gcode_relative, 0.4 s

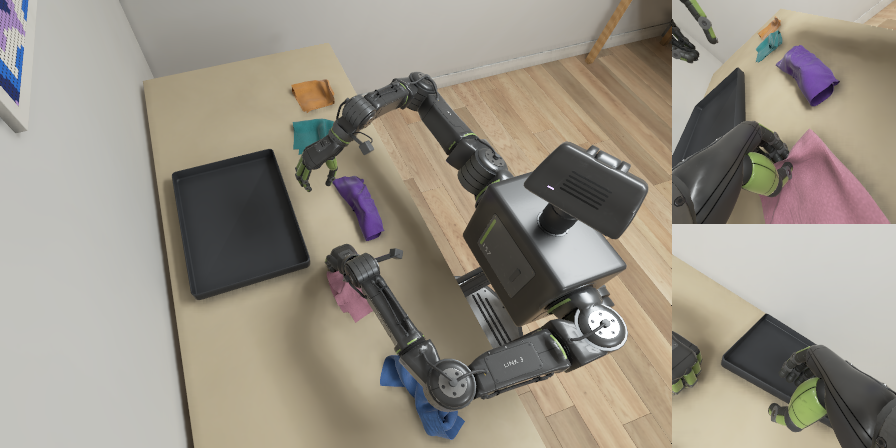R 440 -364 959, 10 14 -99, 100 -1 10, 40, tips 15 19 124, 21 74 125, 4 74 125, -13 75 122, -27 77 109. L 420 -170 794, 0 5 -100, -8 100 5, 2, tips 17 -44 120, 21 -60 124, 4 -62 124, -13 -61 122, -28 -62 109. Base. Camera 618 275 1835, -18 -49 -85, -94 33 0

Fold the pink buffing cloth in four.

T1 G91 G1 X0.0 Y0.0 Z0.0 A0.0 B0.0 C0.0 S39.8
T2 G91 G1 X-0.6 Y5.2 Z-0.2 A0.0 B0.0 C0.0 S0.0
T2 M100 (index) -0.9 1.6 0.0
T2 M100 (middle) -0.1 1.6 -0.2
T2 M100 (ring) 0.0 1.2 0.0
T2 M100 (little) 0.1 2.0 0.0
